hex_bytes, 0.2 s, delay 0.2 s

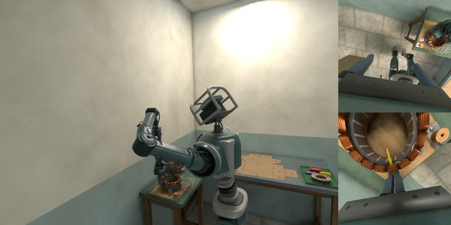R -105 706 1371, -1 100 0, 46 1 -89, 5. L -105 324 1050, 0 100 0, 49 0 87, 110. Base. Camera 791, -1 11 99, 100 5 0

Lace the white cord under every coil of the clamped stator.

6AE7F67ED800800800FF8800800800800800800000800800800
